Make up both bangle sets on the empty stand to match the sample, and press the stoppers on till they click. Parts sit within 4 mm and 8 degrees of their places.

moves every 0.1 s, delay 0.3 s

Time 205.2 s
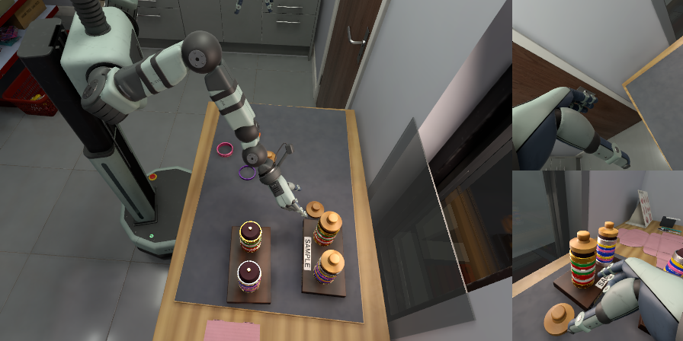C556 R533694356567573508511501401053t512495605i512584605m505537562r491534555e467602404 L497614472500600500401500483081t513510603i518411604m503411605r489410602e419571508

R509507505
hold
hold
hold
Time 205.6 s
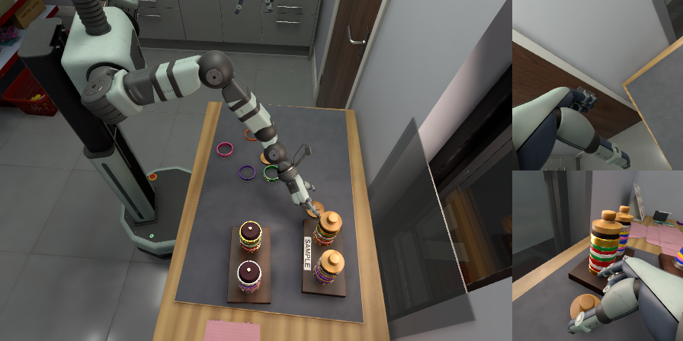C556 R546705363567574499499500400053t512495605i512584605m505537562r491534555e472617408 L497614472500600500401500483081t513510603i518411604m503411605r489410602e419571508

hold
hold
R500499500
R500498500
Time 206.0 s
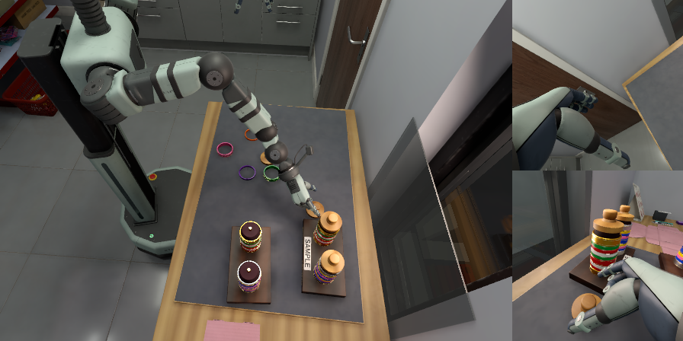C556 R546705363567574499499500400053t512495605i512584605m505537562r491534555e473618408 L497614472500600500401500483081t513510603i518411604m503411605r489410602e418571508

hold
hold
hold
R498504500t500503500i500496500
R498509499t500506500i500492500
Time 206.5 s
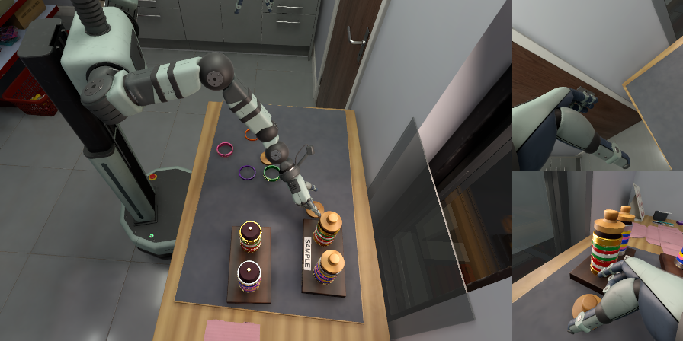C556 R546705363567574499499500400053t512495605i512584605m505537562r491534555e473618408 L497614472500600500401500483081t513510603i518411604m503411605r489410602e419571508

R498512499t500509500i500490500
R498511500t500510500i500490500
R498510501t500510500i500490500
R498509501t500510500i500490500
R499505500t500509500i500495500
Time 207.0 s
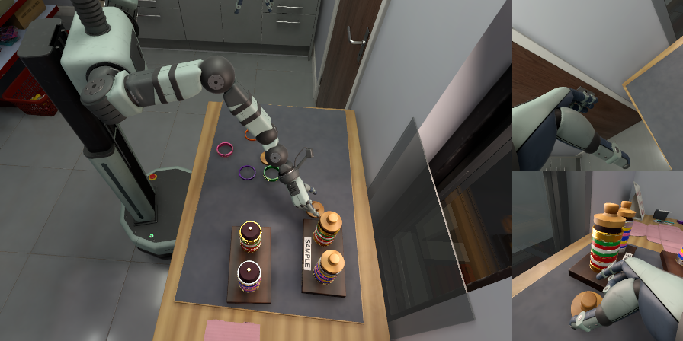C556 R546709362567574499499500400044t512500605i513576605m505537562r491534555e473621408 L497614472500600500401500483081t513510603i518411604m503411605r489410602e419571508

Rt500498500i500499500
Rt501502499i501494499m500500499r500500499
Rt500499500i500498500m500500501r501500500
Rt500504500m500500501
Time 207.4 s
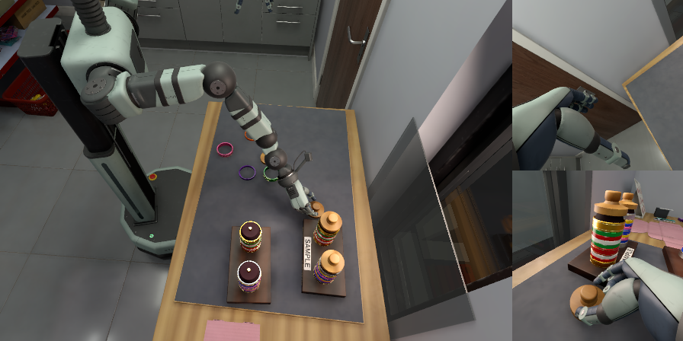C556 R546713362567574499499500400026t512512605i513565605m505537562r491534555e474624407 L497614472500600500401500483081t513510603i518411604m503411605r489410602e419571508

Rt500503500i500498500m500500501
R498498501t501508499i501493499m500500498r500500499
Rt500501500i500499500m500500499r499500500
Ri500503500
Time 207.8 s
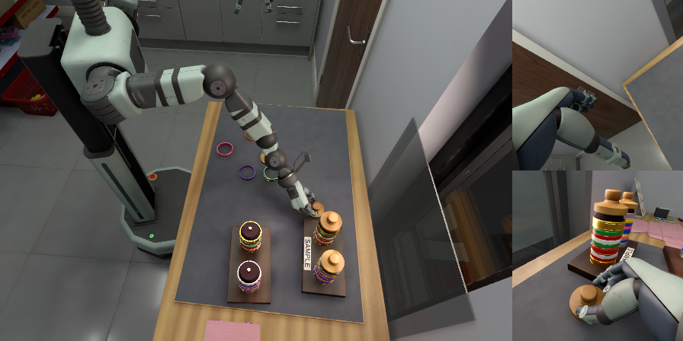C556 R546713362567574499499500400025t512513605i513563605m505537563r492534555e474624407 L497614472500600500401500483081t513510603i518411604m503411605r489410602e419571508

Rm500500501
R499499501t500499500
hold
R499500501t500505500i500497501
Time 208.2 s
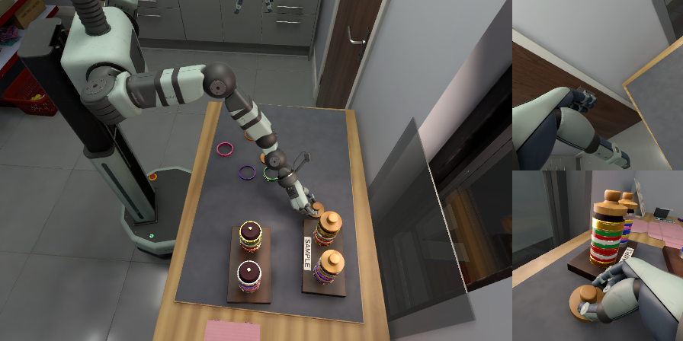C556 R545713362567574499499500400019t513517604i513559605m505537561r492534555e474624407 L497614472500600500401500483081t513510603i518411604m503411605r489410602e419571508

R499502501t500508500i500494500
R499502501t500511500i500491500
Rt500505500i500494500
Rt500504500i500495500
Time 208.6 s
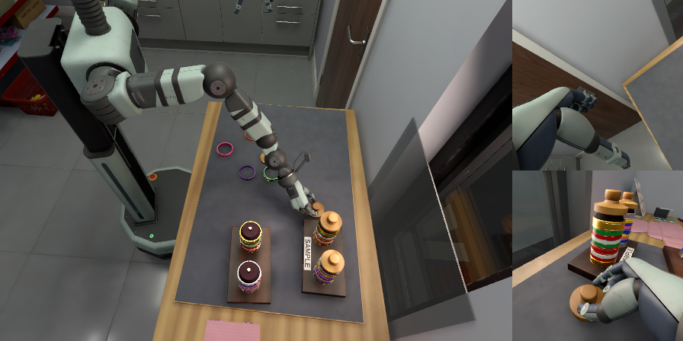C556 R546713362567574499499500400019t513517605i513562606m505537562r491534555e474624407 L497614472500600500401500483081t513510603i518411604m503411605r489410602e419571508

R498499501t500504499i500495499
Rt501515495i502486495m500500498r500500498
Rt502523491i503478491m500500497
R498493500500499500500t503524490i504477490r500500498
R497484499500497500500t503525490i505476490m500500497r500500498
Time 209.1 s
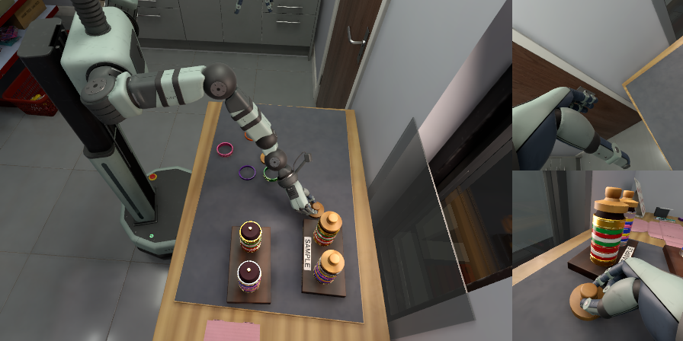C556 R546714362567574499499500400010t513523605i513556606m505537562r491534555e474625407 L497614472500600500401500483081t513510603i518411604m503411605r489410602e419571508

R491473495500494500500r500500498e495474499
R480465489500491500500i505475489m500500497r500500498
R470462483500488500500t503526489r500500498
R463464478500486500500i505474489m500500497r500500498
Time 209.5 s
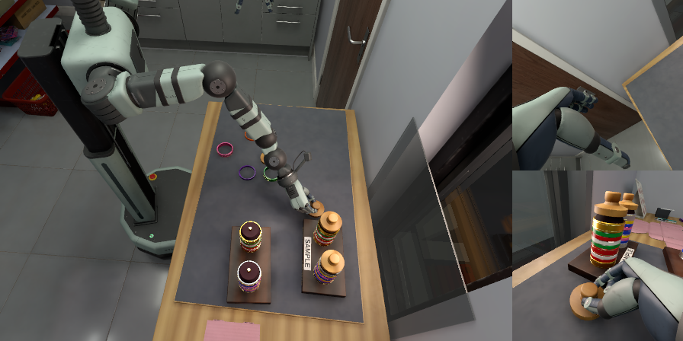C556 R545711362567574501501500400007t513526604i513554605m505537559r491534553e474622407 L497614472500600500401500483081t513510603i518411604m503411605r489410602e419571508

R461467477500485500500i505474488r500501498
R461468477500485500500m500500498r500501498
R461468477499484500500
R461468477499484500500m500501498r500501498
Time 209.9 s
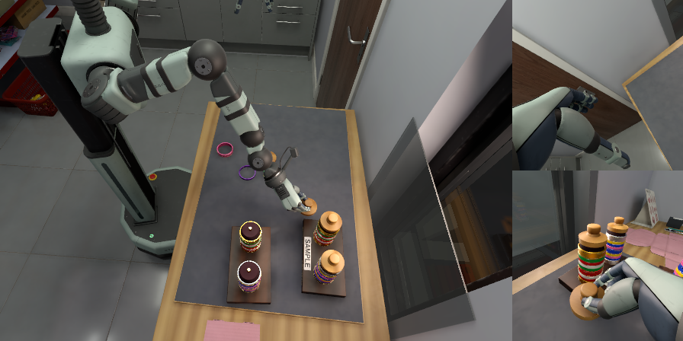C556 R535697356566574512517500401007t513526604i513554605m506537556r491534550e468604402 L497614472500600500401500483081t513510603i518411604m503411605r489410602e419571508

R460469477500485500500
R459471477500484501500
R458477477500484501500
R457487476500484500500
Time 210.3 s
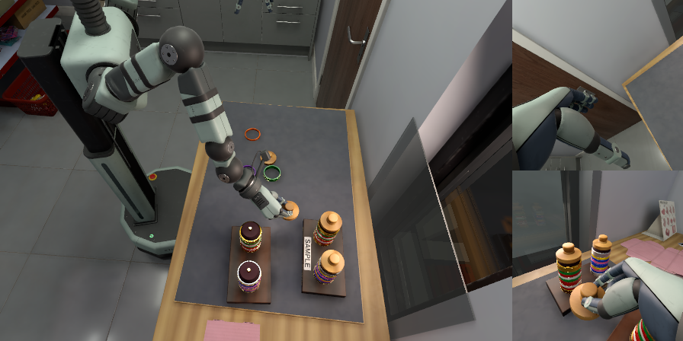C556 R519683346562574525538499408007t513526604i513554605m506537554r491535548e458590388 L497614472500600500401500483081t513510603i518411604m503411605r489410602e419571508

R463498479500486500500
R475506486500489500500
R488508494500493500500
R495505499500496500500
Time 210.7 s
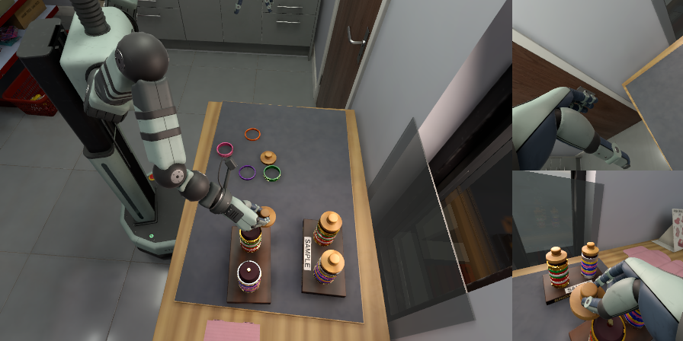C556 R501674336555575538557500418008t513526604i513554605m506538553r491536547e444584370 L497614472500600500401500483081t513510603i518411604m503411605r489410602e419571508

hold
hold
hold
R499500500500500499500
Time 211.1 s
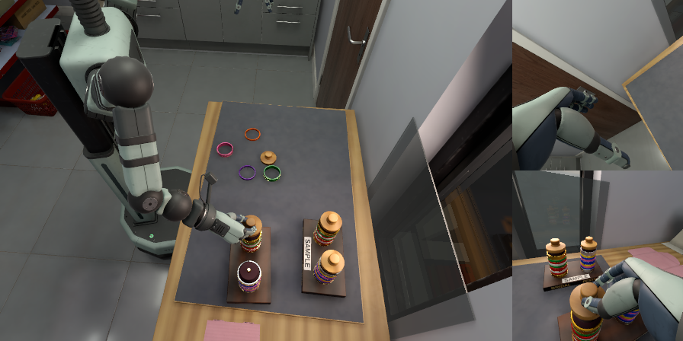C556 R494677331550574545566500425008t513526604i513554605m506538553r491536547e440587360 L497614472500600500401500483081t513510603i518411604m503411605r489410602e419571508

R499503500
R499505501500500498500
R498505501
R498505501500500499500
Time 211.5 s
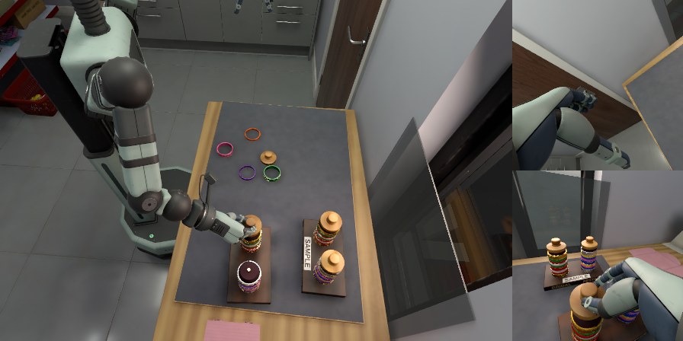C556 R494677332550574545567500425008t513526604i513554605m506538553r491536547e440588360 L497614472500600500401500483081t513510603i518411604m503411605r489410602e419571508

R498504502500500499500
R499504502
R499505501
R499506500
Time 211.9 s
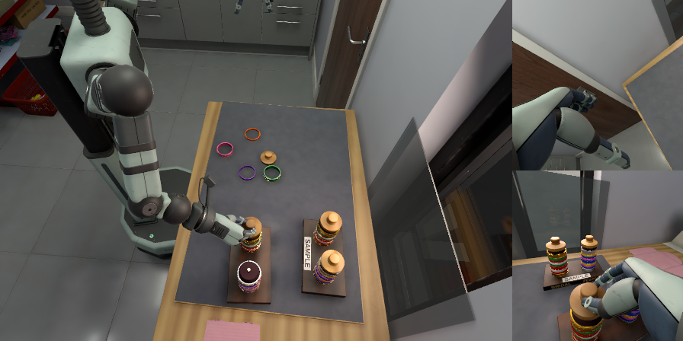C556 R494679331551573545567499425008t513526604i513554605m506538553r491536547e440590357 L497614472500600500401500483081t513510603i518411604m503411605r489410602e419571508

R499505500
R499506501
R500508501
R500510501
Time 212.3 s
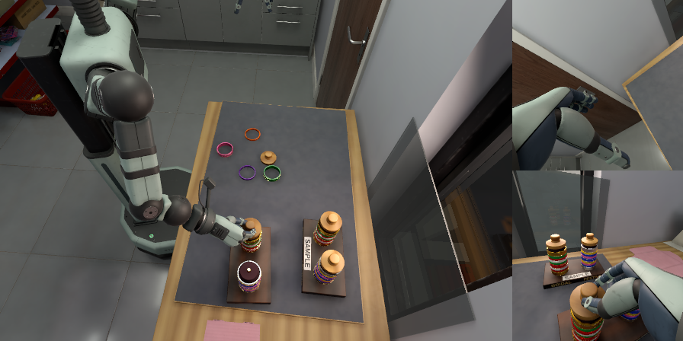C556 R494682332552573545567499425008t513526604i513554605m506538553r491536547e440591356 L497614472500600500401500483081t513510603i518411604m503411605r489410602e419571508

R500512501
R500514501
R500515501
R501518501
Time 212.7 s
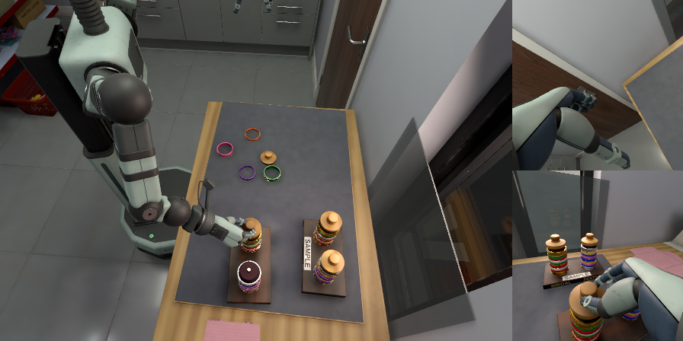C556 R494682332553572545567498425007t515526604i513554605m506538553r491536547e440593354 L496614473500600500401500483081t513510603i518411604m503411605r489410602e419571508

R501520501
R502501500500500501500
R502501500
hold
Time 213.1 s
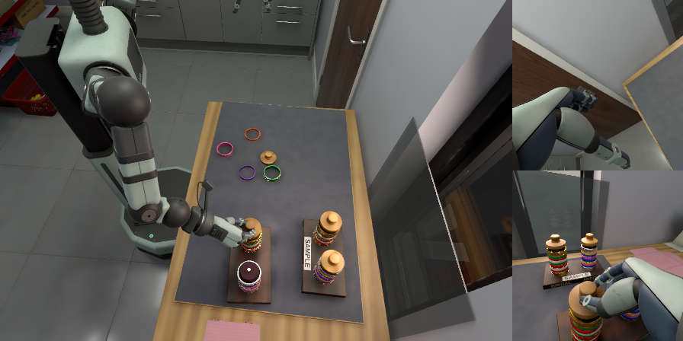C556 R494682331553572545567497426007t516526604i514553605m506538553r491536547e440594353 L496614473500600500401500483081t513510603i518411604m503411605r489410602e419571508

R500502502500501501500
hold
hold
R498498502500500501500
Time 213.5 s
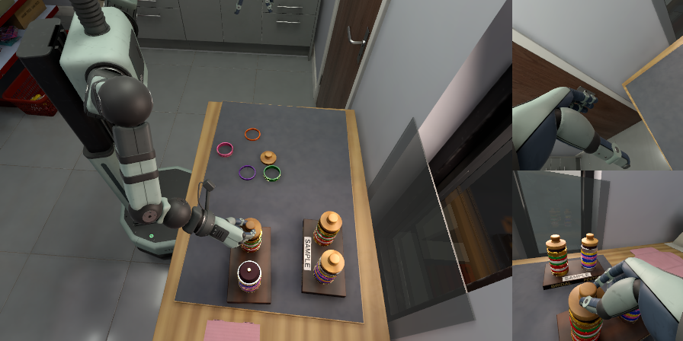C556 R494682331553572545567497426008t515524604i513552604m506538553r491536547e439593354 L497614472500600500401500483081t513510603i518411604m503411605r489410602e419571508

R497493502
L499500501
R498494501500500500500
hold
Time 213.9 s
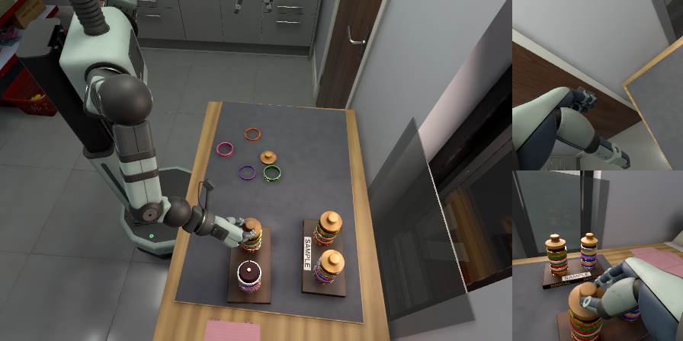C556 R494682331552572545567498426008t515525604i513553605m506538553r491536547e440592355 L497614472500600500401500483081t513510603i518411604m503411605r489410602e419571508

hold
R498497501t503521492i504480492
R498498501t501507498i501493498
Rt500499500i499500500
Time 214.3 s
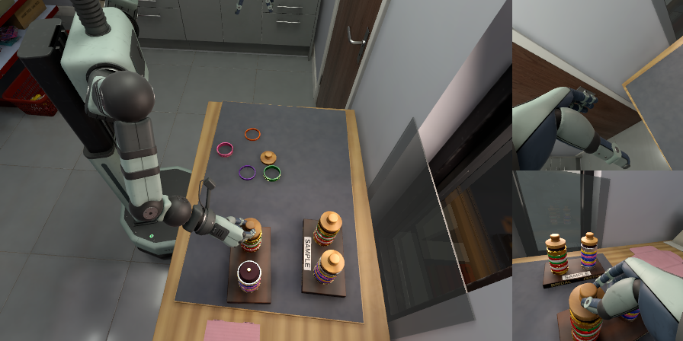C556 R494682331551573545567499426008t513525604i513553605m506538553r491536547e440591356 L497614472500600500401500483081t513510603i518411604m503411605r489410602e419571508

R498496502i498500500
Rt500499500i499500500
R498498501t501499500i500500499
Rt501497500i500502499
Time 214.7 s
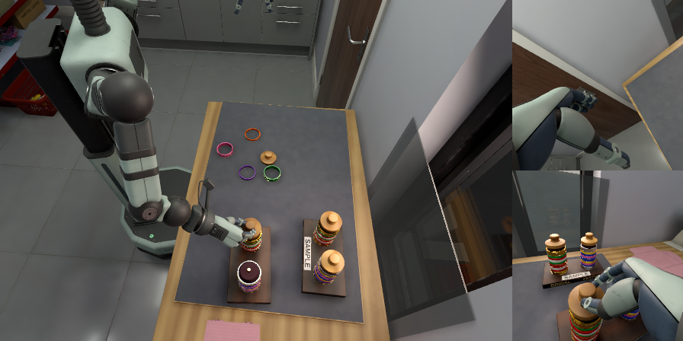C556 R494681331552573545567499425009t512524604i514554605m506538553r491536547e440591356 L497614472500600500401500483081t513510603i518411604m503411605r489410602e419571508

R498497501t500493500i500506499m500499503r500499502
R496490501t500490500i500512500m500500505r500499504
R495483504500499500500t500489500i500512500m500500505r500499504
R499484520500497500500t500489500i500512501m500500505r500499505
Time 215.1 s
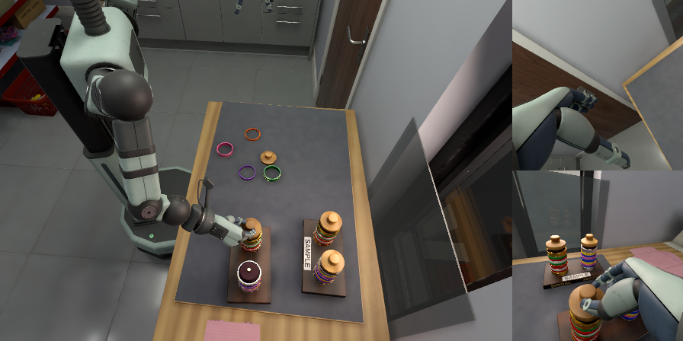C556 R494681331552573545567499426012t513522604i513556605m506538553r491536547e439591356 L497614472500600500401500483081t513510603i518411604m503411605r489410602e419571508

R505489538500495500500t500489500i500510500m500500504r500499504
R509494548500494501500i500506500m500499504r500499504
R510498551499493501500
R510501552500493501500
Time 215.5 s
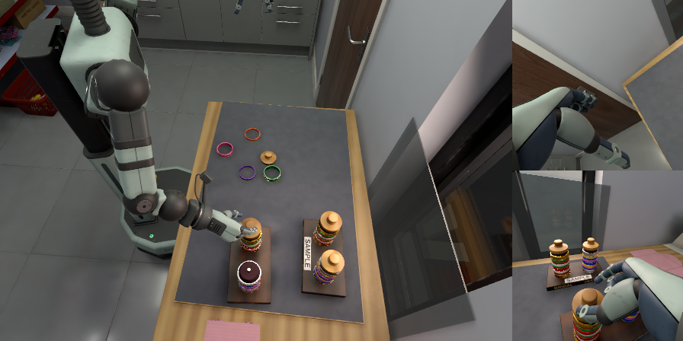C556 R493676333551573546568499426028t513512604i513568605m506537558r491535551e439587360 L497614472500600500401500483081t513510603i518411604m503411605r489410602e419571508

R510504551500493501500
R510508550500493501500
R510512551500493500500e521506523
R510517549500493500500
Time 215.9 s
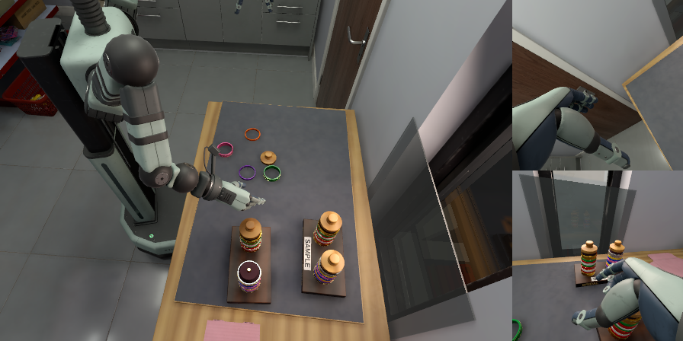C556 R497675356546573550575499434040t513503604i513575605m506536562r491533555e442582370 L497614472500600500401500483081t513510603i518411604m503411605r489410602e419571508

R510521547500493501500
R509524545500493501500
R509527543500494500500
R509529543500494500500
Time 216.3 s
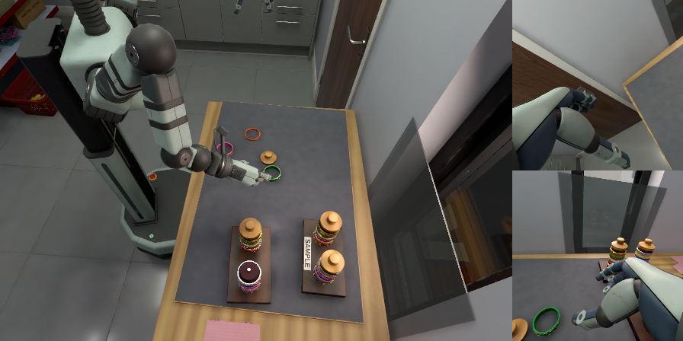C556 R501679374540574554580500440040t513503604i513575605m506536562r491533555e450584379 L497614472500600500401500483081t513510603i518411604m503411605r489410602e419571508

R509529543500493500500
R508529542500493501500
R507527539500494501500
R506521531499496500500e513519526
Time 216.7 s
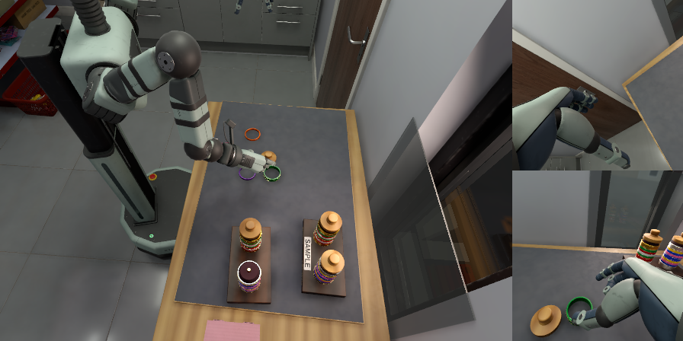C556 R506692395534574558586501449040t513503604i513575605m506536562r491533555e460592387 L497614472500600500401500483081t513510603i518411604m503411605r489410602e419571508

R504514522499497500500e508513520
R501506511e503506510
R499501503e501503503
Re500500501
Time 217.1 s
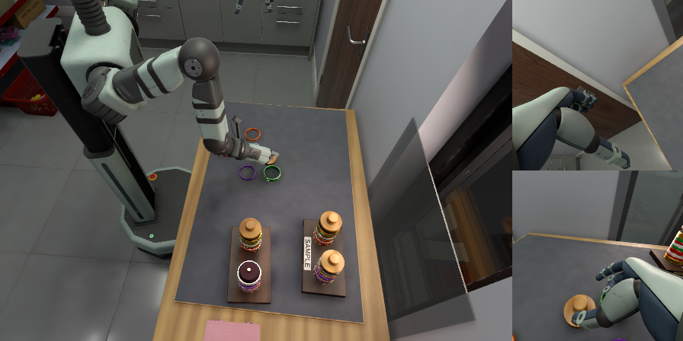C556 R509703411528575560590501457040t513503604i513575605m506536562r491533555e467602397 L497614472500600500401500483081t513510603i518411604m503411605r489410602e419571508

hold
R499501500t500502500i500497500
R499511500t500506500i500493500
R499520500500500499500t500509500i500490500
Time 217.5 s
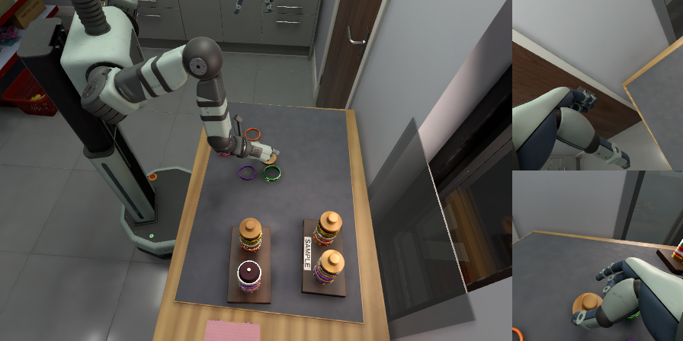C556 R509705414527575560591501458040t513503604i513575605m506536562r491533555e468603400 L497614472500600500401500483081t513510603i518411604m503411605r489410602e419571508

R499519499t500511500i500489500
R499513499t500510500i500489500
R499506500t500510500i500489500
Rt500509500i500489500
